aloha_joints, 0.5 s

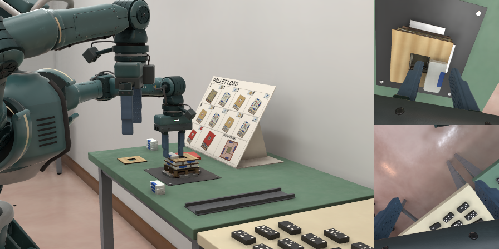R joints 147 50 -115 111 -51 98 -124, 353 -221 272, 0 0 -100, 0 100 0, 110. L joints 92 76 -88 114 -87 94 -23, 392 358 72, 0 0 -100, -88 -48 0, 40. Torso joints 299. Base. Camera 508 -1239 456, -5 98 -18, 100 5 0
[1.611, 1.330, -1.530, 1.985, -1.526, 1.642, -0.409, 0.36, 2.558, 0.878, -2.002, 1.938, -0.889, 1.709, -2.170, 1.00, 0.299, 0.000, 0.000, 0.000]

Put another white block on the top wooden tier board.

[1.646, 1.231, -1.477, 2.061, -1.467, 1.703, -0.218, 0.36, 2.558, 0.879, -2.002, 1.938, -0.889, 1.709, -2.171, 1.00, 0.299, 0.000, 0.000, 0.000]
